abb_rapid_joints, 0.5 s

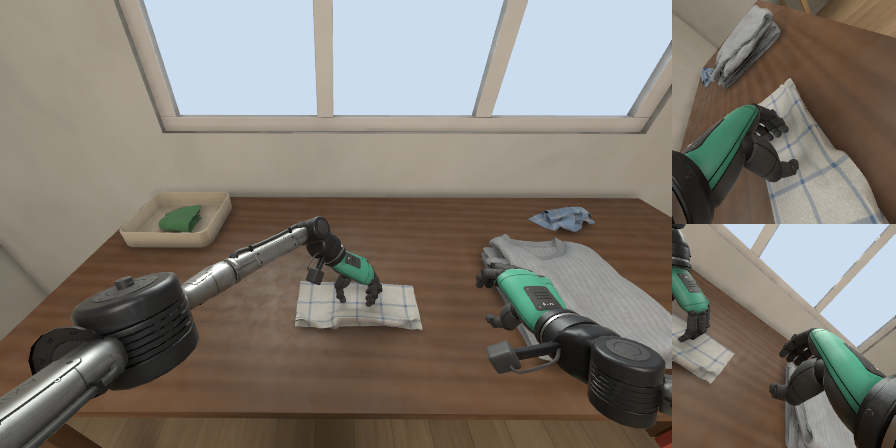R joints 77 91 -104 141 -12 -50 97, 440 -272 966, 51 -1 -86, 86 0 51, 44, tips 15 17 124, 21 76 125, 4 76 125, -13 77 121, -27 79 109. L joints 69 4 -77 39 101 -61 -71, 557 -49 821, 1 1 -100, 5 100 1, 47, tips 15 -16 124, 21 -78 125, 4 -78 125, -13 -78 122, -28 -80 109. Torso joints 297. Base. Head 0 32. Camera 122 0 1368, 81 0 -59, 0 -100 0
T_ROB_R: MoveAbsJ [76.6,91.4,-104.1,140.6,-11.8,-50.3,97.1], vmax, fine, tool0;
T_ROB_R: g_MoveTo 44.5;
T_ROB_R: Set_thumb [15.0,16.9,124.1];
T_ROB_R: Set_index [20.9,76.4,125.3];
T_ROB_R: Set_middle [3.9,76.4,125.4];
T_ROB_R: Set_ring [-12.6,77.0,121.5];
T_ROB_R: Set_little [-27.5,79.4,109.4];
T_ROB_L: MoveAbsJ [69.3,3.8,-77.2,38.9,100.5,-60.9,-70.9], vmax, fine, tool0;
T_ROB_L: g_MoveTo 46.7;
T_ROB_L: Set_thumb [14.8,-16.1,124.0];
T_ROB_L: Set_index [21.2,-77.7,125.2];
T_ROB_L: Set_middle [3.8,-77.9,125.2];
T_ROB_L: Set_ring [-12.8,-78.2,121.7];
T_ROB_L: Set_little [-27.8,-80.3,109.1];
Set_torso [296.8];
Set_base [0.0,0.0,0.0];
Set_head [0.0,32.0];

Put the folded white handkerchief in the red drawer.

T_ROB_R: MoveAbsJ [76.6,91.3,-104.1,140.4,-11.7,-50.2,97.1], vmax, fine, tool0;
T_ROB_R: g_MoveTo 44.6;
T_ROB_R: Set_thumb [15.2,16.7,124.1];
T_ROB_R: Set_index [20.9,76.3,125.3];
T_ROB_R: Set_ring [-12.6,77.2,121.5];
T_ROB_R: Set_little [-27.4,79.6,109.4];
T_ROB_L: MoveAbsJ [68.9,2.6,-76.8,36.6,100.5,-60.8,-72.3], vmax, fine, tool0;
T_ROB_L: g_MoveTo 46.9;
T_ROB_L: Set_thumb [14.9,-16.7,124.0];
T_ROB_L: Set_index [21.2,-77.4,125.2];
T_ROB_L: Set_middle [3.8,-77.2,125.1];
T_ROB_L: Set_ring [-12.7,-77.5,121.8];
T_ROB_L: Set_little [-27.8,-79.6,109.1];
Set_base [0.2,0.0,0.0];
